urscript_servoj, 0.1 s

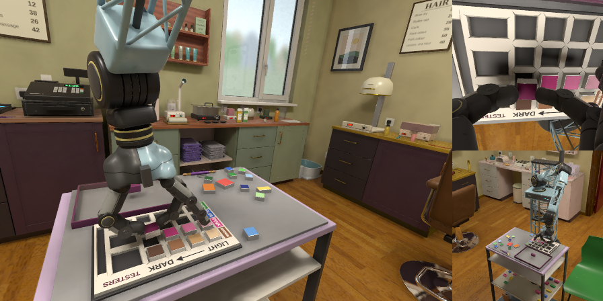R joints -59 58 -39 92 38 49 105, 663 361 52, -3 -12 -99, -15 -98 13, 20, tips 0 -24 158, 30 100 174, 0 20 160, -30 101 174. Torso joints 547. Base. Camera 301 490 329, 73 -62 -28, -62 -78 8
servoj([-1.0250, 1.0195, -0.6776, 1.6065, 0.6548, 0.8527, 1.8252])
rq_move(221)
set_thumb([0.000, -0.024, 0.158])
set_index([0.030, 0.100, 0.174])
set_middle([0.000, 0.020, 0.160])
set_ring([-0.030, 0.101, 0.174])
set_torso([0.547])
set_base([0.000, 0.000, 0.0000])

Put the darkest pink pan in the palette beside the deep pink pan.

servoj([-1.0226, 1.0200, -0.6734, 1.6064, 0.6573, 0.8476, 1.8199])
rq_move(246)
set_thumb([0.000, -0.021, 0.156])
set_middle([0.000, 0.016, 0.158])
set_ring([-0.030, 0.100, 0.174])
